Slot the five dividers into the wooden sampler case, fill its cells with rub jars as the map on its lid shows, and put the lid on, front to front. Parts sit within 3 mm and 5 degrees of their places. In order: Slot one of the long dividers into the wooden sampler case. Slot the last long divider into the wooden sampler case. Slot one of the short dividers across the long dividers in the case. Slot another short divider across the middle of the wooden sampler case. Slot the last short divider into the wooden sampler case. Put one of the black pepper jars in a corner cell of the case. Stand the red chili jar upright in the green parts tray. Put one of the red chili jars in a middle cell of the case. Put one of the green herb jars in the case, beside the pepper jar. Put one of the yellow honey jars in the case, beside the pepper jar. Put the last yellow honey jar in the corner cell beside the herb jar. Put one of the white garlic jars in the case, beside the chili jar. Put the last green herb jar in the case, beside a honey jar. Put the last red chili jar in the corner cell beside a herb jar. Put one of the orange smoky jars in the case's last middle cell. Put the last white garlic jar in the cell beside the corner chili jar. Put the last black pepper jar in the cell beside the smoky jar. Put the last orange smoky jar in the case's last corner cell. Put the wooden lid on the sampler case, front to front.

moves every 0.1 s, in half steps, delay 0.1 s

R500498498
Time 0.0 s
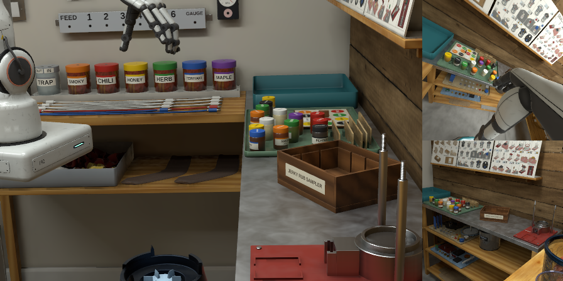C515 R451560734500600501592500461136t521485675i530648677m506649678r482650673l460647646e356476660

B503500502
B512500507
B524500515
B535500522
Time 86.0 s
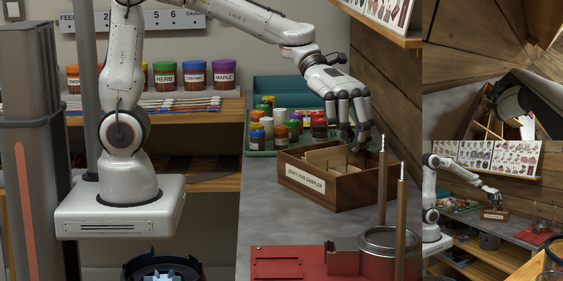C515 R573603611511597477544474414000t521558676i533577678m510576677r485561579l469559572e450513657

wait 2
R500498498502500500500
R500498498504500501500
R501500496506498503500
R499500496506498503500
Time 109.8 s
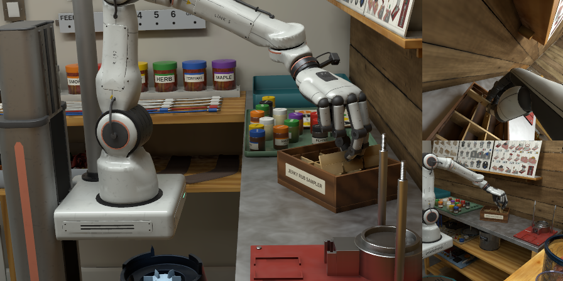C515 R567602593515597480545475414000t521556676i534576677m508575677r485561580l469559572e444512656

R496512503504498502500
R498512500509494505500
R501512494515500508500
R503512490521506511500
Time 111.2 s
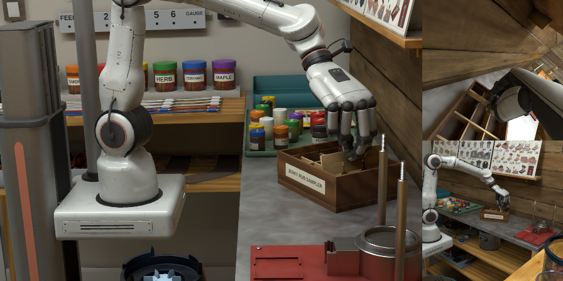C515 R568602591505600499547497412000t521556676i534575677m508575676r485561580l469559572e451513653

R493508511481500492500
R495510505
R498512504
R498512502502502502500
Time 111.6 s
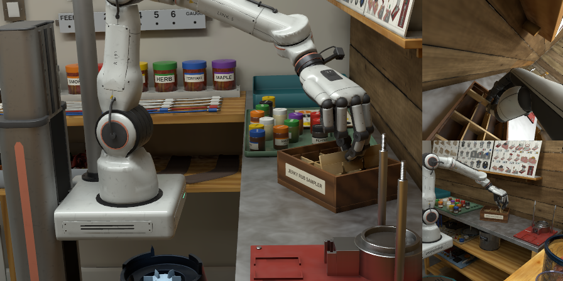C515 R568602592511599487547484413000t521556676i534576677m508575677r485561580l469559572e446513655

R496514503502504502500
R495514505
R495514505506498503500
R498514502509494505500
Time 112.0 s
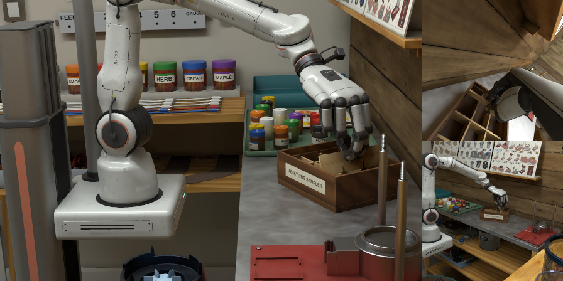C515 R567602593510599487545484412000t521556676i534576677m508575677r485561580l469559572e446513655

R499514496515500508500
R501514494523506511500
R503516488527504513500
R503518488527498511500
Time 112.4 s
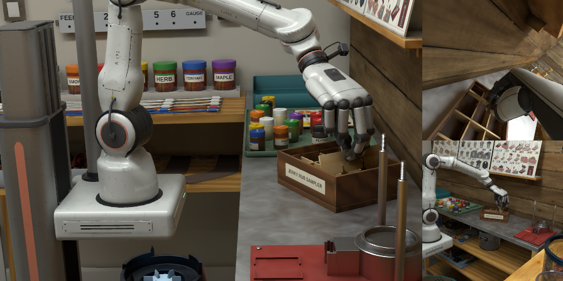C515 R568602592505600498546496411000t521556676i534575677m508575677r485561580l469559572e451513653

R501520494517498508500
hold
R498520504504500502500
hold
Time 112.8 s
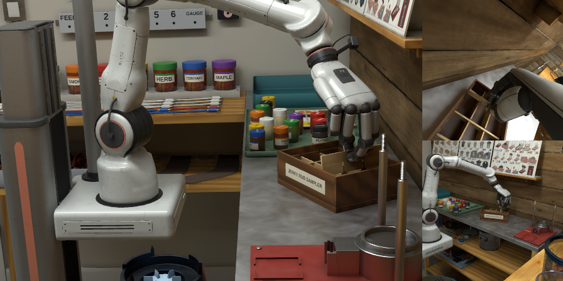C515 R568602591501600507547506412000t521556676i534575677m508575676r485561580l469559572e454514651

hold
hold
R493514507493500495500
R492510513481500490500
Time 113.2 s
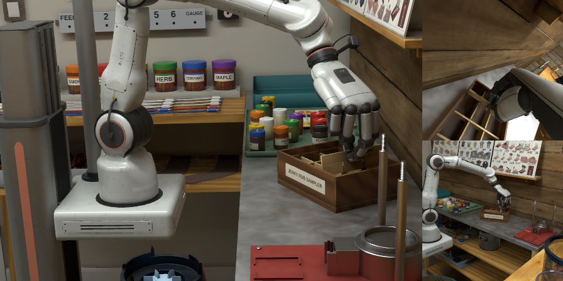C515 R568602591501600508547506412000t521556676i534575677m508575676r485561580l469559572e454514651

R490504515477500489500
R492500513479498489500
R495502509487498492500
R495504505
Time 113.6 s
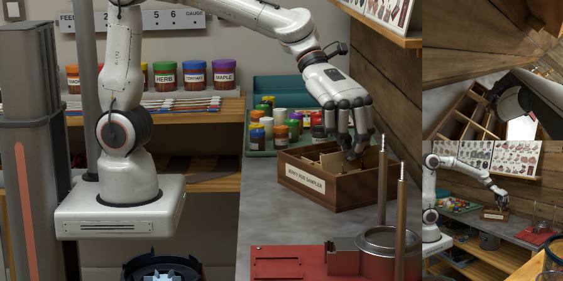C515 R568602592509599492547489413000t521556676i534576677m508575677r485561580l469559572e447513655

R498506504
R498506504
R497506506502502500500
R495504505502504500500
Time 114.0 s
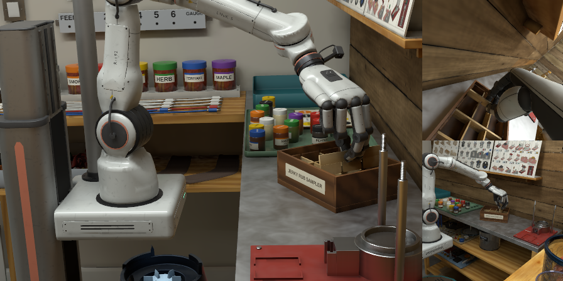C515 R567602593510599490547486413000t522556676i534576677m508575677r485561580l469559572e446513655

R496504503504498501500
R498502502510494503500
R500502498515498506500
R503502494519504508500
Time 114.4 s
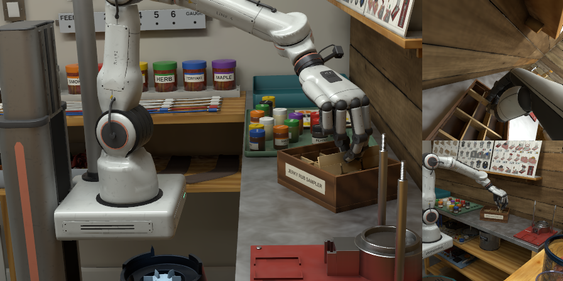C515 R567603593509599494548491413000t522556676i534576677m508575677r485561580l469559572e447513655

R503504490525504511500
R506504487525498511500
R503504492517498508500
hold
